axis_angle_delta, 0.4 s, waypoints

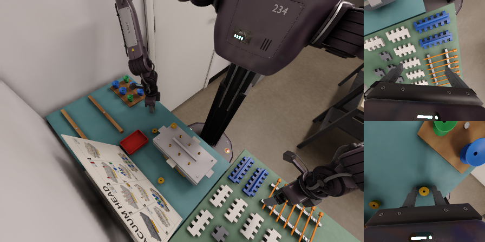R 264 -322 15, 0 0 -100, -87 -50 0, 40. L 401 329 182, 0 0 -100, -82 57 0, 110. Base. Camera 690 57 740, -51 -23 -83, -53 84 9

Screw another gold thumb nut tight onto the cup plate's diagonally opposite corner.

right position: 0.0 0.1 0.0; rotation: -0.05 -1.00 -0.03 0.5; gripper: 0.0
left position: 0.0 0.1 0.0; rotation: -0.09 -0.01 -1.00 0.5
base: 0.0 0.0 0.0
